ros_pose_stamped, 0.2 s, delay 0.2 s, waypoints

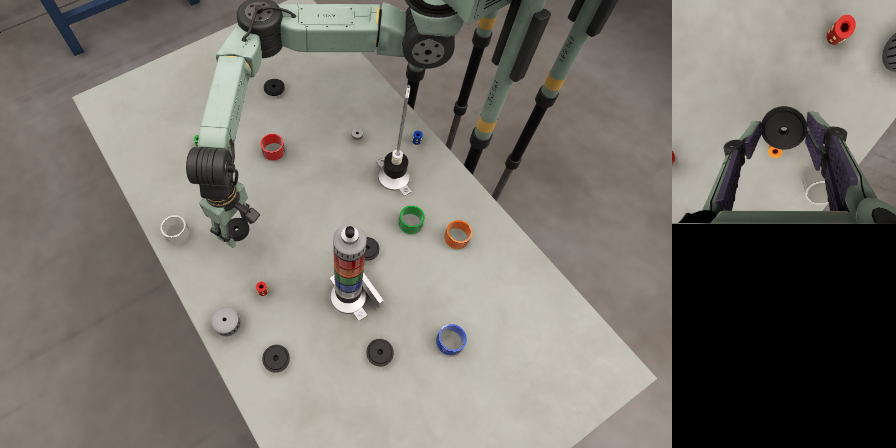R 778 58 72, -1 0 -100, 92 39 -1, 57. Base. Camera 870 628 1117, -24 -38 -89, -83 55 -1
pose: {position: {x: 0.7785, y: 0.0584, z: 0.0721}, orientation: {x: -0.552, y: -0.834, z: 0.001, w: 0.004}}
gripper: {position: 0.0566}
base: {forward: 0.0000, left: 0.0000, turn_left: 0.000}

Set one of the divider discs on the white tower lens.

pose: {position: {x: 0.8425, y: -0.0080, z: 0.0821}, orientation: {x: -0.635, y: -0.772, z: 0.001, w: 0.000}}
gripper: {position: 0.0529}
base: {forward: -0.0004, left: 0.0002, turn_left: 0.000}
